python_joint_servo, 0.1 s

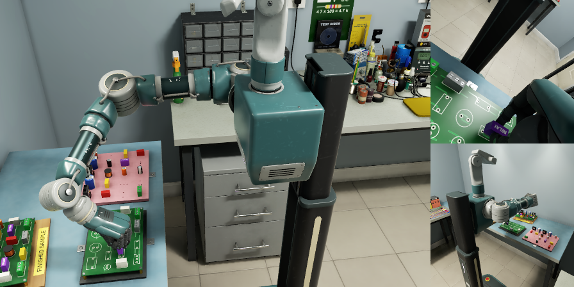R joints 88 7 -111 74 -50 86 61, 431 67 48, -3 1 -100, -100 5 3, 1, tips 15 35 124, 16 57 125, 6 45 63, -11 42 56, -22 41 51. Torso joints 662. Base. Camera 295 856 885, -12 -82 -56, -99 14 0
arm.servo_j([1.536, 0.130, -1.929, 1.289, -0.872, 1.503, 1.063])
arm.gripper.move(0.001)
arm.move_thumb(0.015, 0.035, 0.124)
arm.move_index(0.016, 0.057, 0.125)
arm.move_middle(0.006, 0.045, 0.063)
arm.move_ring(-0.011, 0.042, 0.056)
arm.move_little(-0.022, 0.041, 0.051)
torso.move(0.662)
base.move(0.000, 0.000, 0.000)

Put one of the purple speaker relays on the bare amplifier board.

arm.servo_j([1.541, 0.136, -1.930, 1.305, -0.881, 1.491, 1.065])
arm.gripper.move(0.000)
arm.move_thumb(0.018, 0.052, 0.118)
arm.move_index(0.019, 0.041, 0.118)
arm.move_ring(-0.011, 0.043, 0.056)
arm.move_little(-0.021, 0.041, 0.051)
